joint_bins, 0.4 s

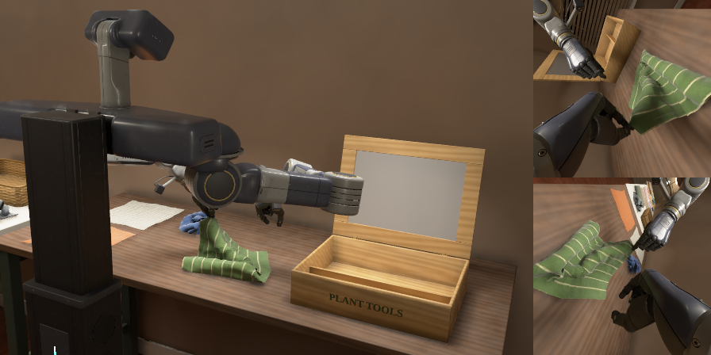R joints 42 80 -94 81 100 -43 -69, 592 -102 975, 47 0 -88, 0 100 0, 15, tips 15 26 124, 15 68 125, 7 43 74, -10 40 66, -22 39 59. L joints 45 79 -95 83 99 -42 -70, 581 117 966, 47 0 -88, -1 100 0, 0, tips 15 -38 125, 17 -53 126, 6 -45 63, -10 -42 57, -22 -42 52. Torso joints 621. Base. Camera -863 -817 1538, 86 44 -25, 46 -89 2

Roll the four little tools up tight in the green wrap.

120 121 130 112 131 126 117 51 128 127 128 128 129 128 128 128 128 128 128 128 128 128 128 120 120 130 110 131 126 114 0 128 128 128 128 128 128 128 128 128 128 128 128 128 128 128 128 128 128 128
